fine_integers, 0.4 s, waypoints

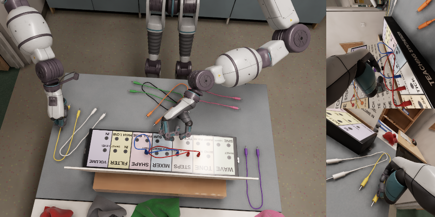R 572 -461 3, -1 -1 -100, 100 1 -1, 0, tips 24 46 133, 27 71 136, 8 54 93. L 698 46 148, 84 19 -50, -26 96 -8, 7, tips 24 -39 133, 26 -78 136, 9 -55 93. Base. Camera 1060 -17 1194, -43 0 -90, -6 100 3
57171,-46071,339,-22119,-22257,181,0,2424,4645,13280,2695,7120,13571,838,5431,9299,69751,4632,14791,-3288,20736,717,715,2418,-3875,13345,2615,-7782,13562,858,-5477,9326,0,0,0

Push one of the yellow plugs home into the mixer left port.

57362,-45643,5299,-22160,-22460,-5,0,2352,4557,13352,2666,7138,13579,824,5413,9285,69799,4618,14918,-3266,20751,717,742,2398,-3841,13327,2603,-7764,13566,853,-5391,9283,4,6,2
